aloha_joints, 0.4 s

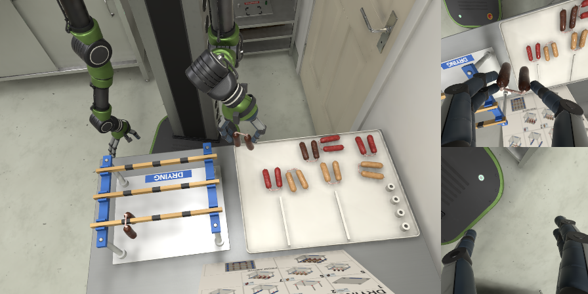R joints 38 -4 28 -1 -54 -1, 146 -272 483, 14 -10 -99, 81 -57 17, 126, tips 0 -75 146, 12 74 147, -12 74 147. L joints 3 -9 142 -47 -111 -122, 365 316 1033, 11 6 -99, 9 99 7, 51, tips 0 35 145, 12 -35 146, -12 -33 147. Torso joints 677. Base. Camera 845 383 1820, -48 -13 -87, -16 98 -6
[0.045, -0.158, 2.484, -0.814, -1.944, -2.137, 0.41, 0.000, 0.035, 0.145, 0.012, -0.035, 0.146, -0.012, -0.033, 0.147, 0.657, -0.075, 0.496, -0.025, -0.947, -0.025, 1.00, 0.000, -0.075, 0.146, 0.012, 0.074, 0.147, -0.012, 0.074, 0.147, 0.677, 0.000, 0.000, 0.000]

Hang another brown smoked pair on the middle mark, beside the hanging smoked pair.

[-0.122, 0.119, 2.389, -0.676, -1.942, -2.422, 0.38, 0.000, 0.033, 0.145, 0.012, -0.032, 0.146, -0.012, -0.032, 0.147, 0.657, -0.075, 0.495, -0.025, -0.947, -0.025, 1.00, 0.000, -0.075, 0.146, 0.012, 0.074, 0.147, -0.012, 0.074, 0.147, 0.677, 0.000, 0.000, 0.000]
